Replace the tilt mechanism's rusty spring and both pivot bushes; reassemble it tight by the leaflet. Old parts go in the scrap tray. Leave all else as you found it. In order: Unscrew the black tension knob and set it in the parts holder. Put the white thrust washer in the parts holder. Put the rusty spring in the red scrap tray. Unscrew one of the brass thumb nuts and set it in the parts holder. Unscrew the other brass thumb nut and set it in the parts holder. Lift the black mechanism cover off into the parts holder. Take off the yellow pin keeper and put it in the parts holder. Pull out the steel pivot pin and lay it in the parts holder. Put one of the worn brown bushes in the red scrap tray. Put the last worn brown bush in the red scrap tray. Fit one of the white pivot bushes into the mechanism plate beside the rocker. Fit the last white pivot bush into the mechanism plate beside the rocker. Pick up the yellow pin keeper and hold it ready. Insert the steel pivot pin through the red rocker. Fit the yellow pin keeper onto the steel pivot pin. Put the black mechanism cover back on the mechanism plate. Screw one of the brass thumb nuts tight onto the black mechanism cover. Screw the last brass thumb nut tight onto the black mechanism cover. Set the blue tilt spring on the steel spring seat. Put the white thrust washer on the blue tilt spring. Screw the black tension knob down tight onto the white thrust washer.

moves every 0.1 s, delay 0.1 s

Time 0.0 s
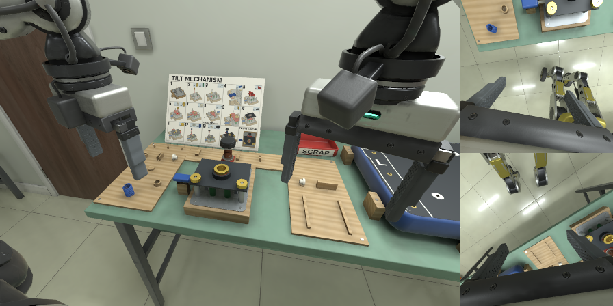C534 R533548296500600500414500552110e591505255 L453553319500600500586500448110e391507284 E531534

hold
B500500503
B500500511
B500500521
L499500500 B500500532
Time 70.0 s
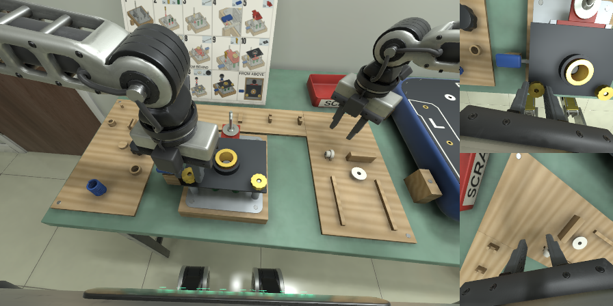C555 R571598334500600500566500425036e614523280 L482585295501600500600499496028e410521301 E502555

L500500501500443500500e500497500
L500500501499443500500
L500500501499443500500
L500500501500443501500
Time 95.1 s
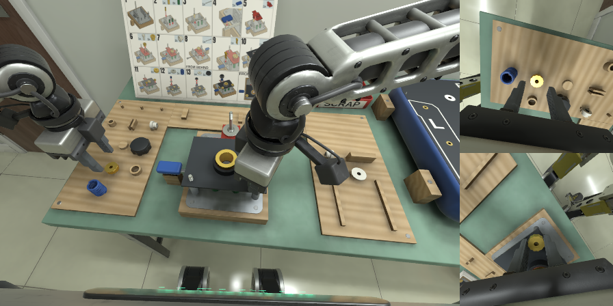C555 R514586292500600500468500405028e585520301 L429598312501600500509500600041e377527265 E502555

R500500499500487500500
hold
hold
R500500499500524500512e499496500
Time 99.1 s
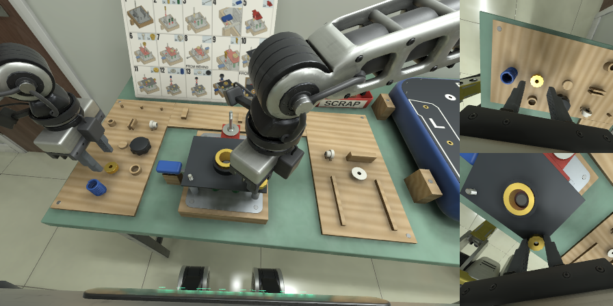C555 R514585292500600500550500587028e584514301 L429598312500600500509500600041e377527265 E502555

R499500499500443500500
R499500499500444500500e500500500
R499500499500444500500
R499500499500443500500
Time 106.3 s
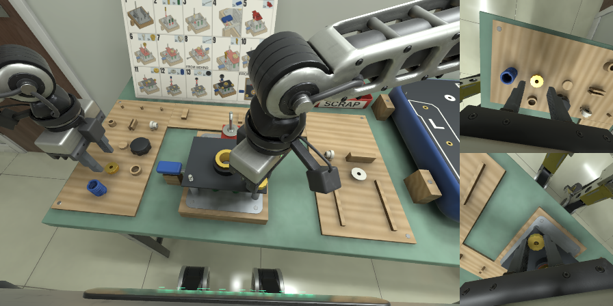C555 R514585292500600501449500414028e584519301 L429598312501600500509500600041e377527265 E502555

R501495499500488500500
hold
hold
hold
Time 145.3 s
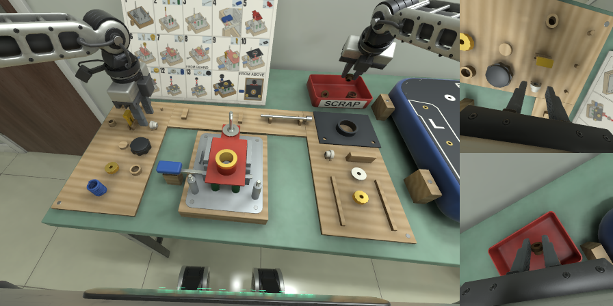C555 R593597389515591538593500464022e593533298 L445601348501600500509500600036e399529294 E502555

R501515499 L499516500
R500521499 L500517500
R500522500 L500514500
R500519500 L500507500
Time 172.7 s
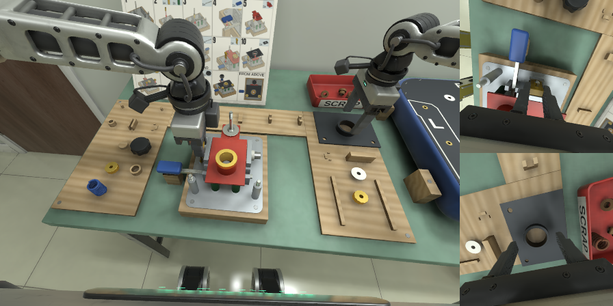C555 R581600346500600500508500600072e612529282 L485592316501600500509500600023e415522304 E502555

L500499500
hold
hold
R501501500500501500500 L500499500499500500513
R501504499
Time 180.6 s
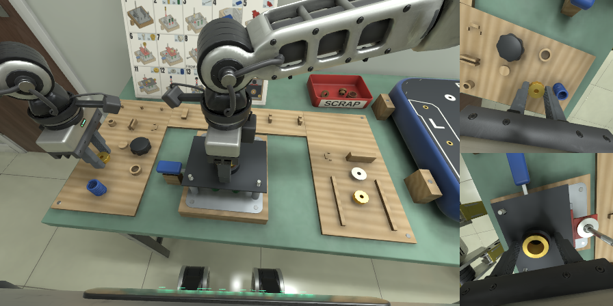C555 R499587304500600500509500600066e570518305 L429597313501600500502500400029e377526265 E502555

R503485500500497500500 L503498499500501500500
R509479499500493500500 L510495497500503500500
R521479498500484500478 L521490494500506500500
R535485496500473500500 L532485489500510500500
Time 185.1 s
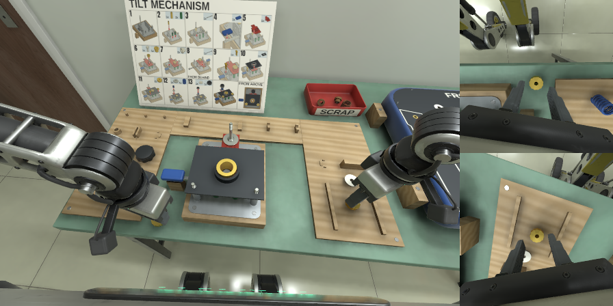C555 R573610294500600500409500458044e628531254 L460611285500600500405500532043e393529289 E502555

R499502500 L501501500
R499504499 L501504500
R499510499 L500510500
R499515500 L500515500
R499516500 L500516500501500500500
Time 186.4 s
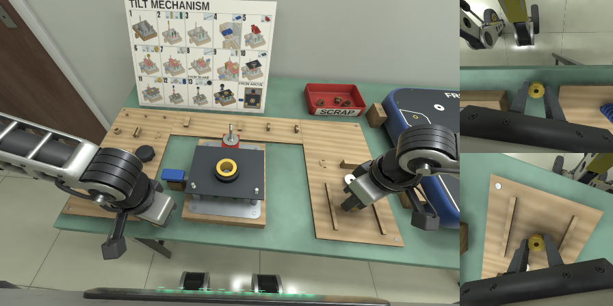C555 R573617294500600500409500458029e627533257 L460619285500600500405500532028e395534290 E502555

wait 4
R500495500 L500494500
R500489500e501494498 L500487500500499500500
R500482500 L502477501500496500500
R500478500 L504468502500491500500e498481500
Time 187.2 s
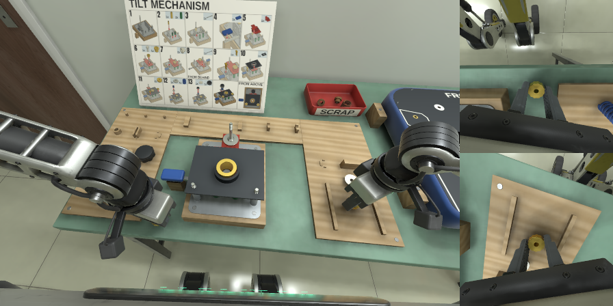C555 R573614294500600500409500458029e628531255 L460615285500600500405500531028e394532289 E502555

R500480500e501494496 L509461504500480500500e502478502
R500485500e501497496 L513459506500469500500e506479505
R501493500 L518460508499460500500e512481509
L522463510499454500500e518482513
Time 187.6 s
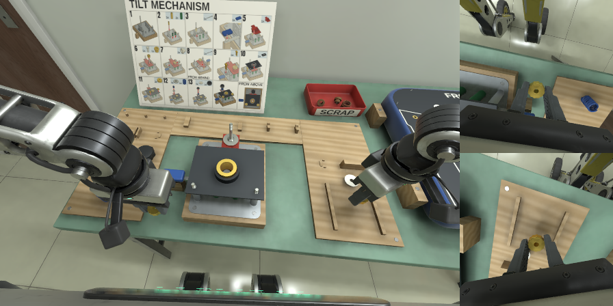C555 R573607294500600500409500458029e628530253 L465599287501600501400501496028e396522291 E502555

L527471513500451500500e524485517
L530480515500452500500e530489519
L529492514500459500500e529495518
L526502511500468500500e526501516
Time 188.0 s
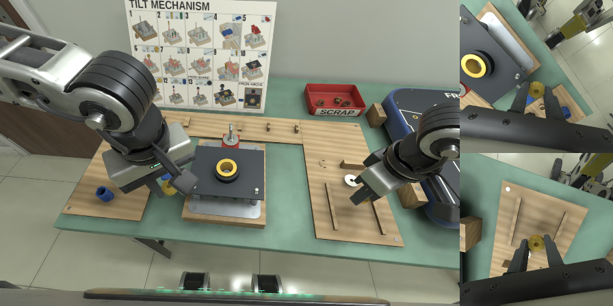C555 R573607294500600500409500458029e628530253 L476587292500600500426500433028e407518299 E502555

L517508507500480499500e518505510
L508509504500491499500e509504505
L502506502500497500500e502503502
Le500500500
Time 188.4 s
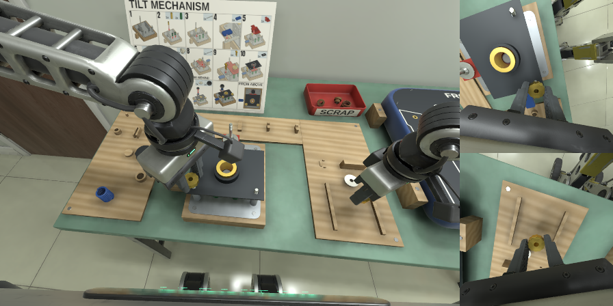C555 R573607294500600500409500458029e628530253 L482591295500600500445500417028e412520302 E502555

L500500500
hold
L500499500500499500500
L500500500500495500500
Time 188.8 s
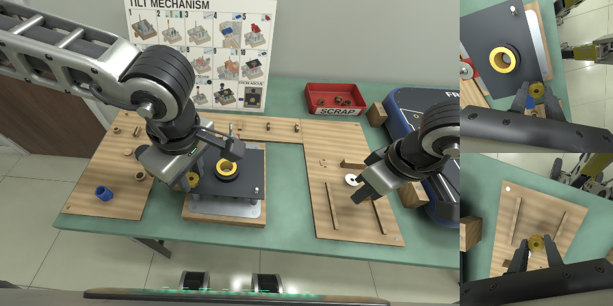C555 R573606294500600500409500458029e628530253 L482590295500600500445500416028e413518302 E502555

R500500500 L500502500500491500500
L500505500500491500500
L500508500500493500500
L500508500500496500500
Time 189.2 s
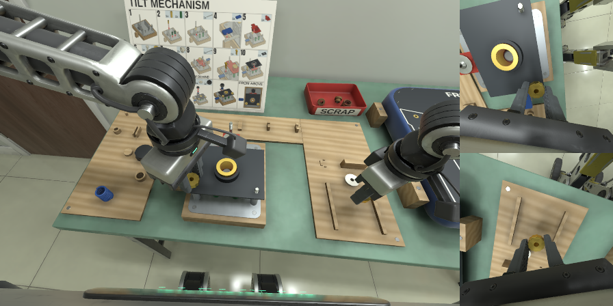C555 R573606294500600500409500458029e628530253 L482591295500600500455500411028e413520302 E502555

L499506499500502500500
L499503500500522500500
L500501500500544500500
L500501500500554500500e501498501
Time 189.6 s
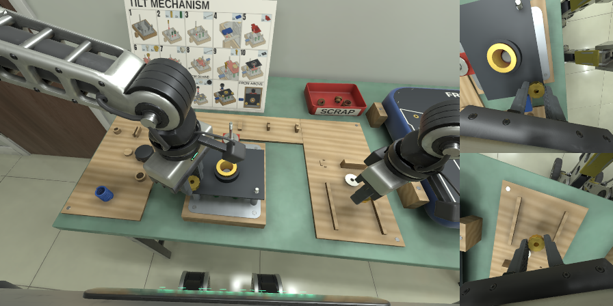C555 R573606294500600500409500458029e628530253 L482593295500600500438500421028e413521302 E502555

L500501500500556500500
L500501500500556500500
L500501500500556500500
L500501500500556500500e500497500
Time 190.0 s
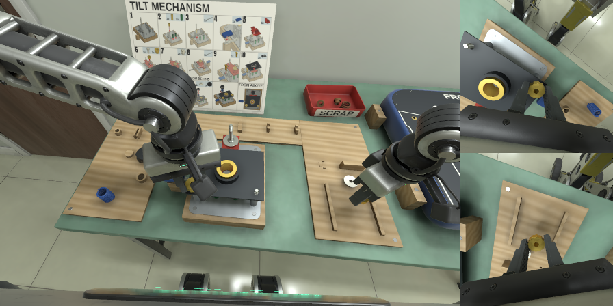C555 R573608294500600500409500458029e628530254 L482595295500600500400500492028e413521303 E502555

L500501500500556500500
L500501500500556500500
L500501500500556500500
L500501500500555500500e501496500
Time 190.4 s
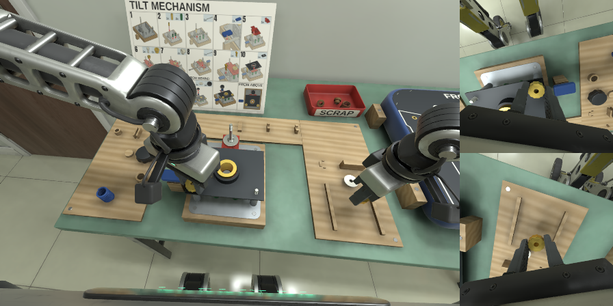C555 R573607294500600500409500458029e628530254 L482595295500600500426500567028e413521303 E502555

L500501500500555500500
L500501500500556500500
L500501500500556500500
L500501500500556500500e502497500
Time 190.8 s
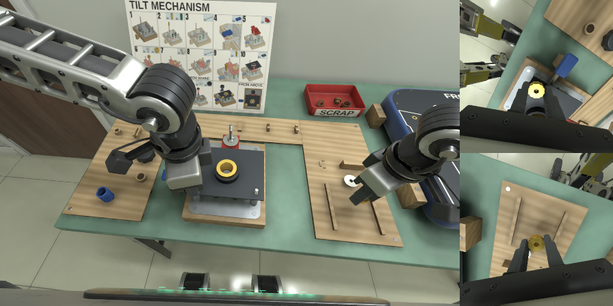C555 R573607294500600500409500458029e628530254 L482595295500600500499500600028e413519302 E502555

L500501500500556500500
L500501500500556500500
L500501499500556500500
L500501499500556500500
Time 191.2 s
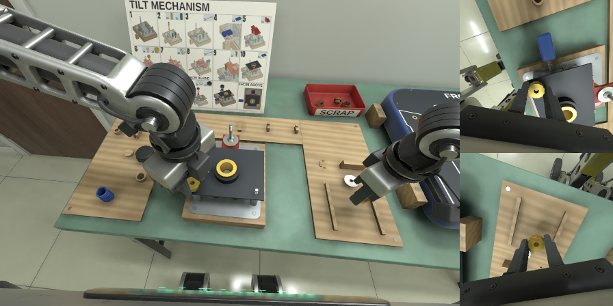C555 R573607294500600500409500458029e628530253 L482595295501600500573499569028e413519302 E502555

L500501499500556500500e502497500
L500501499500556500500
L500501499500556500500
L500501499500555500500
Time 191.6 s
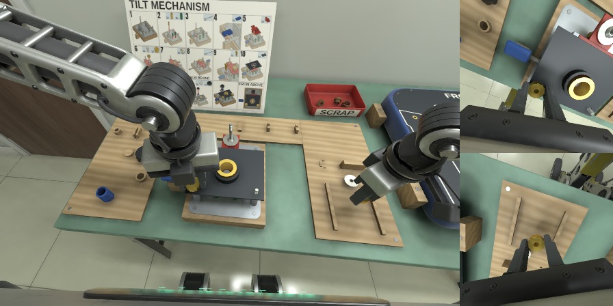C555 R573607294500600500409500458029e628530253 L482595295501600500600499493028e414518302 E502555

L500501499500555500500e502497500
L500501499500556500500
L500501499500556500500
L500501499500556500500
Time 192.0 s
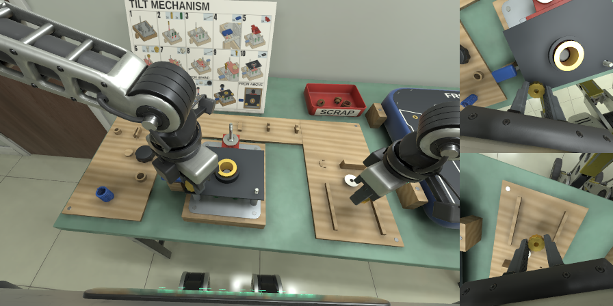C555 R573607294500600500409500458029e628530253 L482594295500600500563500423028e414517302 E502555

L500501499500552500500e501498500
L500501500500533500500
L500501500500513500500
hold
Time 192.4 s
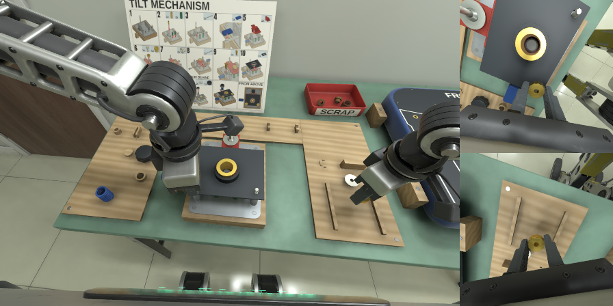C555 R573606294500600500409500458029e628530253 L482594295500600500508500400028e414516302 E502555

hold
L500501500500476500512
L500501500500453500500
L500501500500443500500
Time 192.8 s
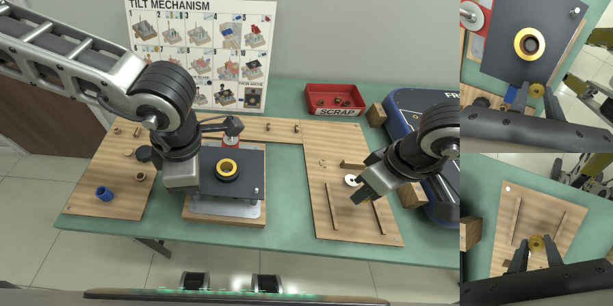C555 R573606294500600500409500458029e628530253 L482594295500600500529500404028e414517302 E502555

L500501500500442500500e500500500
L500501499500441500500
L500501499500441500500
L500501500500442500500
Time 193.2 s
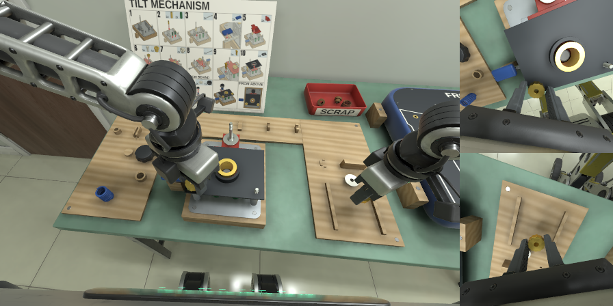C555 R573606294500600500409500458029e628530253 L482594295500600500591500458040e414517302 E502555

L500500501500443500500e500499500
L500500500500443500500
L500500500500443500500
L500500500500444500500
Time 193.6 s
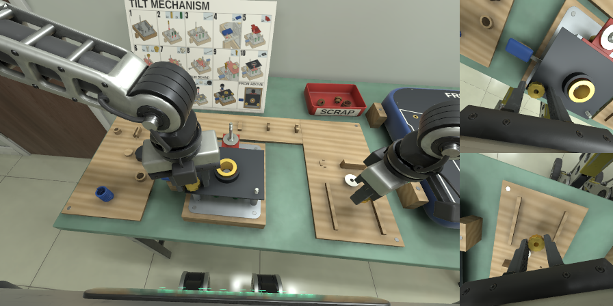C555 R573606294500600500409500458029e628530253 L482594295500600500592500540040e414518302 E502555

L500500500500444500500
L500500500500443500500e500499500
L500500500501443500500
L500500500501443500500
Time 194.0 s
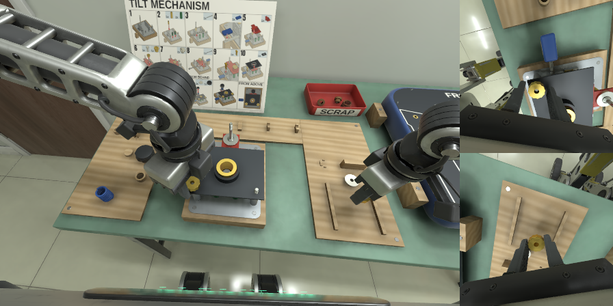C555 R573607294500600500409500458029e628530253 L482595295500600500532500595040e414518303 E502555

L500500500500443500500
L500500500500443500500e499501500
L500500500500443500500
L500500500500444500500
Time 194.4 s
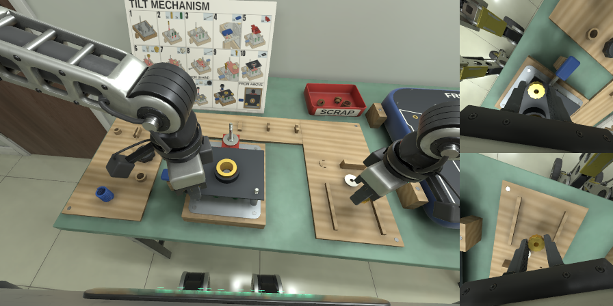C555 R573606294500600500409500458029e628530253 L482594295500600500451500587040e414519302 E502555

L500500500500444500500e499501500
L500500500500443499500
L500500500500443500500
L500500500500443500500
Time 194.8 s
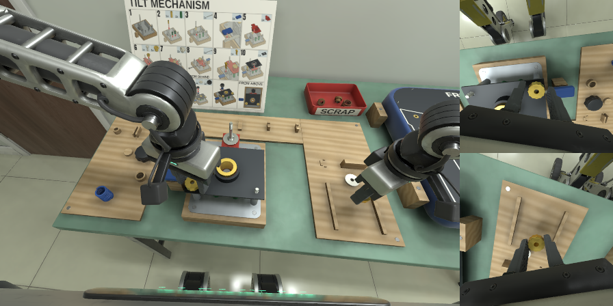C555 R573606294500600500409500458029e628530253 L482594295501600500402501522040e413520302 E502555

L500500500500443500500e499500500
L500500500500443500500
L500500500500451500460
L500500500500490500500
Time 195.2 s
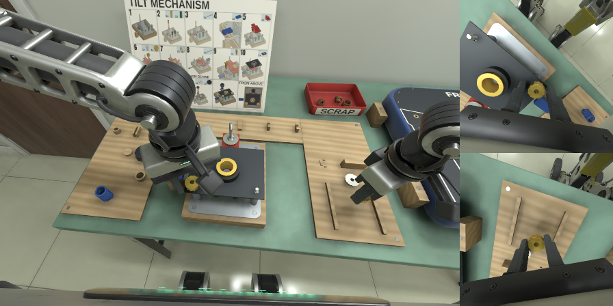C555 R573606294500600500409500458029e628530253 L482594295500600500418501443040e413521302 E502555

L500500500500532500500e501496500
L500500500500553500500
L500500500500557500500
L500500500500557500500
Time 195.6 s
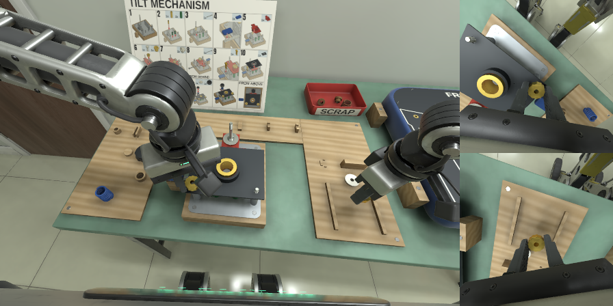C555 R573606294500600500409500458029e628530253 L482594295501600500401501483029e413520302 E502555

L500500500500557500500e501496500
L500500500500557500500
L500500500500557500500
L500500500500557500500
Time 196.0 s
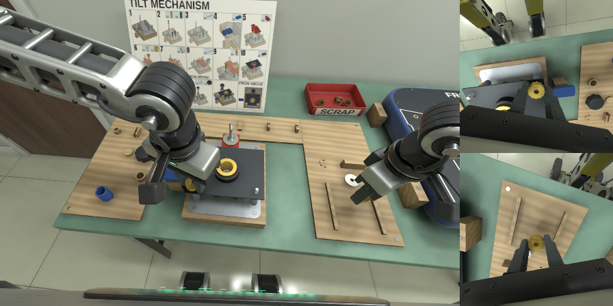C555 R573606294500600500409500458029e628530253 L482594295500600500422500562029e413520302 E502555

L500500500500556500500e502496500
L500500500500556500500
L500500500500557500500
L500500500500557500500e501498501
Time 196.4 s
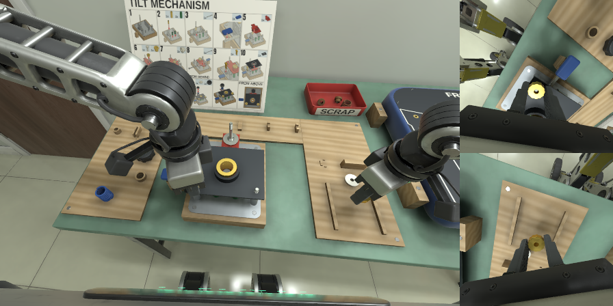C555 R573606294500600500409500458029e628530253 L482594295500600500493500600029e413519302 E502555

L500500500500557500500
L500500500500557500500
L500500500500557500500
L500500499500557500500e501496500
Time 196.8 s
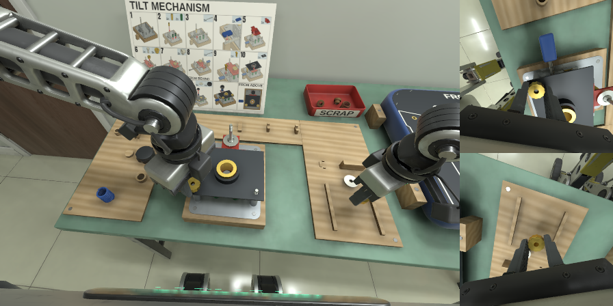C555 R573608294500600500409500458029e628530254 L482596295500600500570500572029e414519303 E502555

L500500499500557500500
L500500499500557500500
L500500499500557500500
L500500499500557500500e501498500
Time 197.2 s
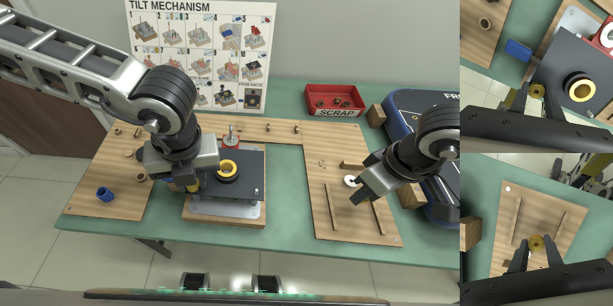C555 R573607294500600500409500458029e628530253 L482595295500600500600500496029e414518303 E502555

L500500499500557500500
L500500499500557500500
L500500499500557500500e500497500
L500500499500557500500
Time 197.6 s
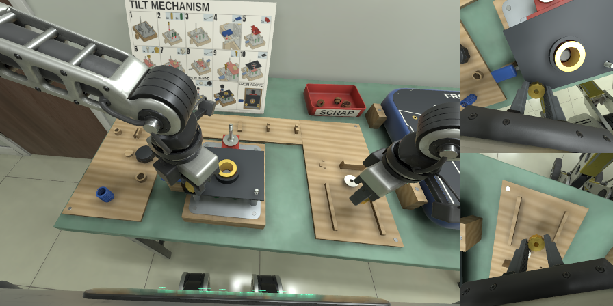C555 R573607294500600500409500458029e628530253 L482595295500600500564500423029e414517303 E502555

L500500500500553500500
L500500500500533500500
L500500500500512500500
hold
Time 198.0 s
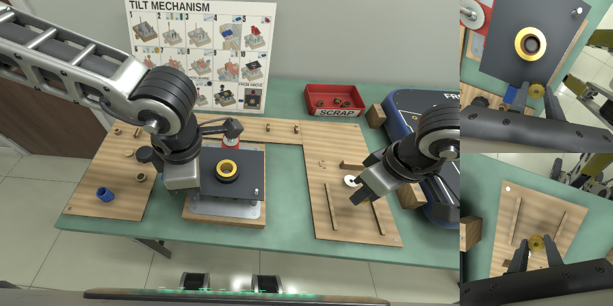C555 R573607294500600500409500458029e628530254 L482596295500600500509500400029e414517303 E502555

hold
L500500500500477500512
L500500500500455500500e500499500
L500500500500445500500
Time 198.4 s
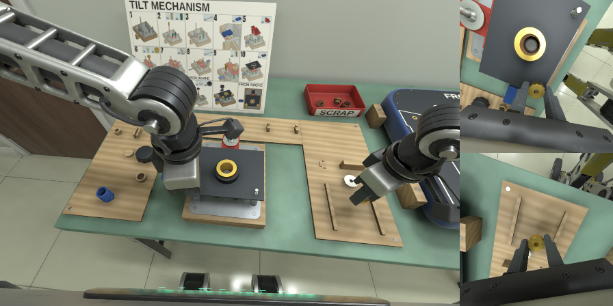C555 R573607294500600500409500458029e628530254 L482596295500600500530500405041e414517303 E502555

L500500500500444500500
L500500500500444500500e499501500
L500500500500444500500
L500500500500444500500
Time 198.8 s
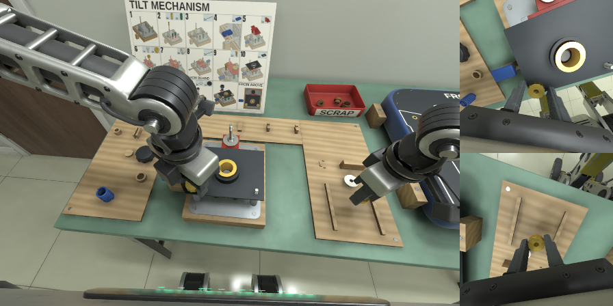C555 R573607294500600500409500458029e628530253 L482595295500600500590500457041e414518303 E502555

L500500500500445499500e499501499
L500500500500445499500
L500500500500444500500
L500500500500444500500
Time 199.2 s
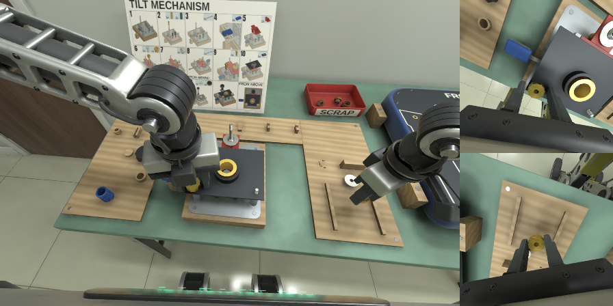C555 R573607294500600500409500458029e628530253 L482595295501600500593499537041e414518303 E502555

L500500500500444500500e500500500
L500500499500444500500
L500500500500445500500
L500500500500445500500e499501500
